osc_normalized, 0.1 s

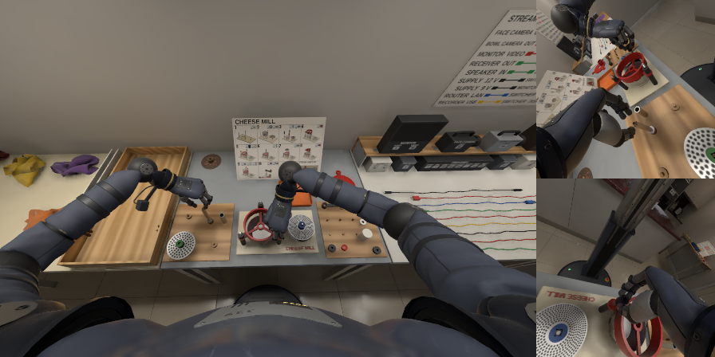R 351 -45 992, -4 0 -100, -94 34 3, 12, tips 15 33 124, 23 60 125, 6 59 125, -10 43 56, -22 41 51. L 440 251 1017, 0 0 -100, -4 100 0, 22, tips 15 -29 124, 23 -65 126, 6 -65 126, -10 -40 66, -22 -39 60. Base. Head 0 54. Camera 123 0 1625, 58 0 -81, 0 -100 0

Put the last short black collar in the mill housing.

[-0.001, 0.001, -0.047, 0.000, 0.000, 0.000, 1.00, -0.001, -0.008, 0.002, 0.000, 0.000, 0.000, 0.000, 0.000, 0.000, 0.000, 0.000, 0.000, 0.000, 0.000, 0.000, 0.000, 0.000, 0.000, 0.000, 0.000, 0.000, 0.55, 0.000, 0.000, 0.000, 0.000, 0.000, 0.000, 0.000, 0.000, 0.000, 0.000, 0.000, 0.000, 0.000, 0.000, 0.000, 0.000, 0.000, 0.000, 0.000, 0.000]
